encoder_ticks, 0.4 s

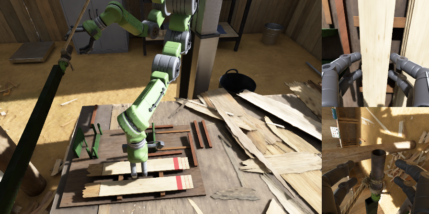R joints -36 -26 67 89 122 93 -2, 544 -11 993, 86 2 -50, -50 -2 -86, 73, tips 18 -45 147, 18 44 146, -18 44 146, -18 -44 146. L joints 54 14 52 31 139 121 -18, 376 604 763, 0 0 -100, 22 97 0, 50, tips 18 33 147, 18 -33 147, -18 -33 147, -18 33 147. Torso joints 617. Base. Camera 413 994 1438, -21 -69 -69, -95 30 0
1634,1749,2807,3065,3435,3105,2027,73,18,-45,147,18,44,146,-18,44,146,-18,-44,146,2659,2203,2644,2397,3626,3420,1844,50,18,33,147,18,-33,147,-18,-33,147,-18,33,147,617,0,0,2048

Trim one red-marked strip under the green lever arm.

1648,1758,2795,3060,3459,3083,2029,73,18,-45,147,18,45,147,-18,45,147,-18,-45,147,2660,2199,2664,2396,3614,3441,1832,31,18,24,146,18,-22,145,-18,-21,145,-18,21,145,617,0,0,2048
